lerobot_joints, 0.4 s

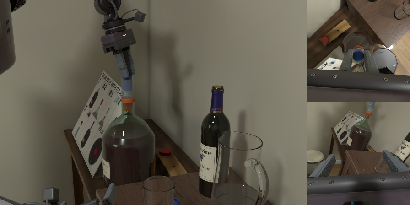R joints 5 50 -30 76 -70 53 145, 364 -184 207, 7 100 -7, 91 -3 41, 110. L joints 122 66 -116 133 -71 -1 -48, 417 212 390, 28 -12 -95, -40 -91 0, 26. Torso joints 820. Base. Camera 538 -971 697, -4 95 -32, 100 4 0
{"right_j1.pos": 5.5, "right_j2.pos": 50.4, "right_j3.pos": -30.0, "right_j4.pos": 75.7, "right_j5.pos": -69.9, "right_j6.pos": 52.6, "right_j7.pos": 145.1, "right_grip.pos": 100, "left_j1.pos": 122.3, "left_j2.pos": 66.3, "left_j3.pos": -116.3, "left_j4.pos": 133.5, "left_j5.pos": -70.9, "left_j6.pos": -0.6, "left_j7.pos": -47.8, "left_grip.pos": 24, "t1.pos": 820.0, "forward.pos": 0.0, "left.pos": 0.0, "turn_left.pos": 0.0}

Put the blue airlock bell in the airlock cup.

{"right_j1.pos": 5.5, "right_j2.pos": 50.4, "right_j3.pos": -30.1, "right_j4.pos": 75.7, "right_j5.pos": -70.0, "right_j6.pos": 52.7, "right_j7.pos": 145.1, "right_grip.pos": 100, "left_j1.pos": 121.8, "left_j2.pos": 66.5, "left_j3.pos": -116.5, "left_j4.pos": 133.5, "left_j5.pos": -70.5, "left_j6.pos": -1.2, "left_j7.pos": -48.2, "left_grip.pos": 21, "t1.pos": 820.0, "forward.pos": -0.1, "left.pos": 0.0, "turn_left.pos": 0.0}
